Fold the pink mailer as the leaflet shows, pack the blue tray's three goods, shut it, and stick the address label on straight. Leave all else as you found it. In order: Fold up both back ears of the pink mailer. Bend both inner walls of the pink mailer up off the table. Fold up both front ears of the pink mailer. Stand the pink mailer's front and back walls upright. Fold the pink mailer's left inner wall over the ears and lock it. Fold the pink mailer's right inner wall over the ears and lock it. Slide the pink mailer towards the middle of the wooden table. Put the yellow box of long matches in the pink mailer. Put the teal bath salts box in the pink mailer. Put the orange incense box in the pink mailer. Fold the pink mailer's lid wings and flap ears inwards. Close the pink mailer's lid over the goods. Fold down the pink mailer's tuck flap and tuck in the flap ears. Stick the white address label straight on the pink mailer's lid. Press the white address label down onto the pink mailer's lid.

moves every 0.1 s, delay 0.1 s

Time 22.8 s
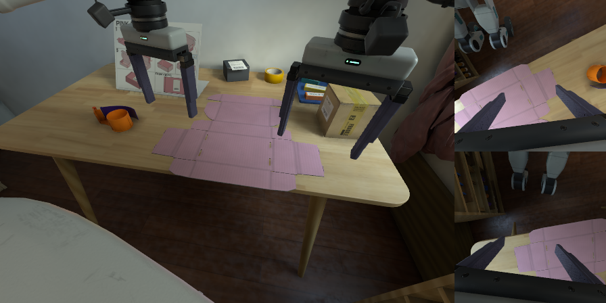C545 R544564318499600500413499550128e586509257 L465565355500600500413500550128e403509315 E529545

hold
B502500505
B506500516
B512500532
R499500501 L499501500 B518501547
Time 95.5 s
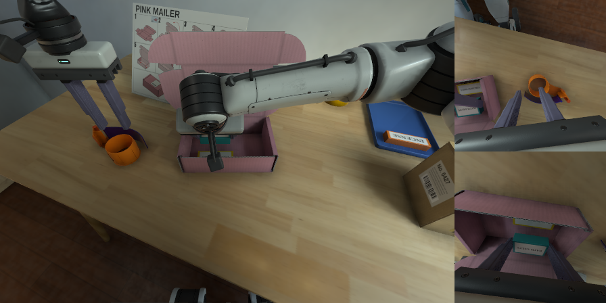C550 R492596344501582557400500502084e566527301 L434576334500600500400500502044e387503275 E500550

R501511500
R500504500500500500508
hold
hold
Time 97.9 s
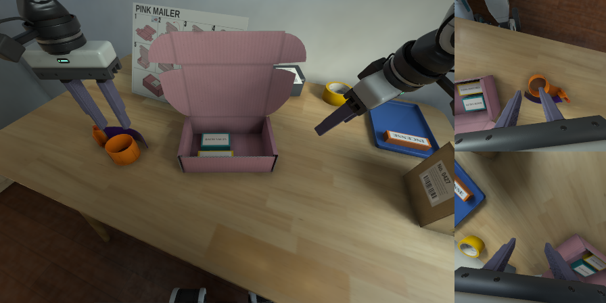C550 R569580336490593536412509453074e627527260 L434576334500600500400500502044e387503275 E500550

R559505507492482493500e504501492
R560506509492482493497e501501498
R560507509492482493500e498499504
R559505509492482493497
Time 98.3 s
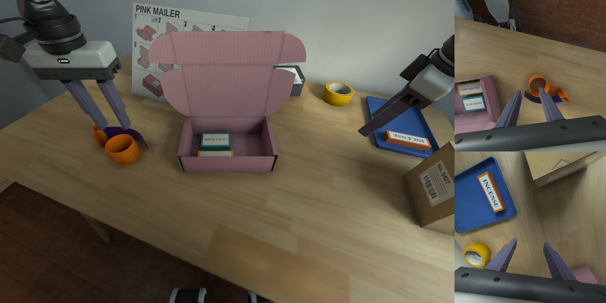C550 R596582339491597521428508431068e629528255 L434576334500600500400500502044e387503275 E500550

R560505509492481493500
R560506510492481493497
R558510510492482493500
R555515509493482493497
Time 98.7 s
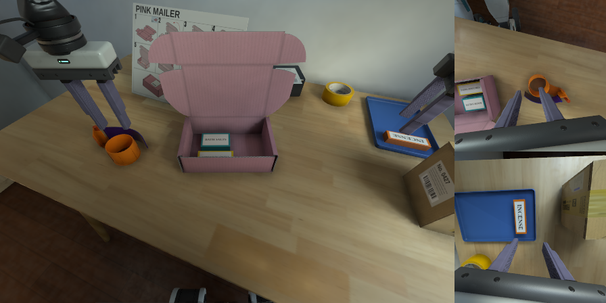C550 R622585342494600506451503413062e626528262 L434576334500600500400500502044e387503275 E500550

R539520506495488494500
R519524504498495496497
R506517503
R501507502501500499497
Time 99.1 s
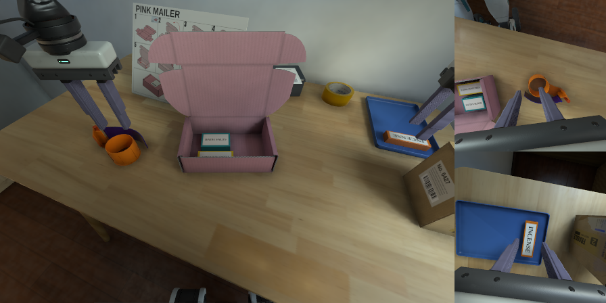C550 R636594343499600499464499407056e620531271 L434576334500600500400500502044e387503275 E500550

R500501501e501496498
hold
hold
R499510500
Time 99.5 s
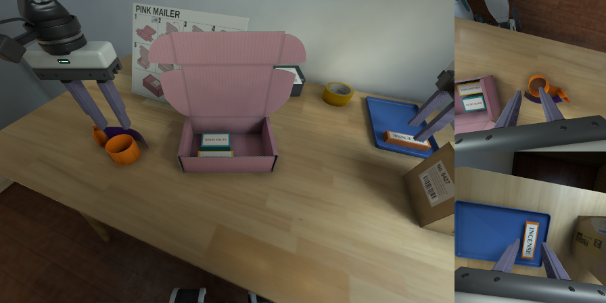C550 R636595344500600500464500407053e621530270 L434576334500600500400500502044e387503276 E500550

R499520500
R500524500
R500521500
R500512500
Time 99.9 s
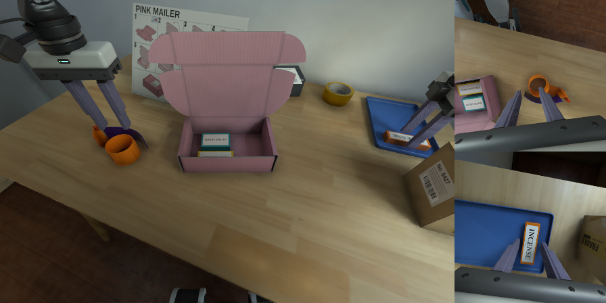C550 R636603344500600500464500407053e621533270 L434576334500600500400500502044e387503275 E500550

hold
R499500500
R499500500500500500497
hold
